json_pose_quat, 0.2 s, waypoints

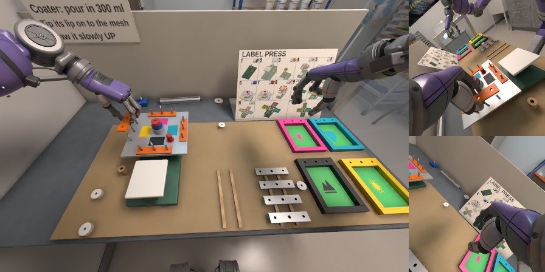R 480 -301 227, -1 0 -100, 97 25 -1, 39, tips 15 20 124, 24 74 125, 6 73 125, -10 40 66. L 515 231 172, 0 0 -100, 4 100 0, 21, tips 15 -30 124, 24 -65 125, 7 -65 125, -10 -43 56. Base. Head -2 50. Camera 177 -3 465, 65 -3 -76, -4 -100 0
{"right": {"position": [0.480, -0.301, 0.227], "rotation": [0.002, -0.611, -0.792, 0.002], "gripper": 0.039, "thumb": [0.015, 0.020, 0.124], "index": [0.024, 0.074, 0.125], "middle": [0.006, 0.073, 0.125], "ring": [-0.010, 0.040, 0.066]}, "left": {"position": [0.515, 0.231, 0.172], "rotation": [0.000, 0.020, 1.000, -0.001], "gripper": 0.021, "thumb": [0.015, -0.030, 0.124], "index": [0.024, -0.065, 0.125], "middle": [0.007, -0.065, 0.125], "ring": [-0.010, -0.043, 0.056]}, "base": [0.000, 0.000, 0.000], "head": [-0.044, 0.868]}

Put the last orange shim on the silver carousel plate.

{"right": {"position": [0.480, -0.301, 0.228], "thumb": [0.015, 0.019, 0.124], "index": [0.024, 0.073, 0.125], "middle": [0.006, 0.074, 0.125], "ring": [-0.010, 0.040, 0.067]}, "left": {"position": [0.517, 0.233, 0.167], "rotation": [0.001, 0.011, 1.000, 0.001], "gripper": 0.006, "thumb": [0.017, -0.051, 0.118], "index": [0.022, -0.055, 0.122], "middle": [0.006, -0.055, 0.121], "ring": [-0.010, -0.042, 0.056]}}
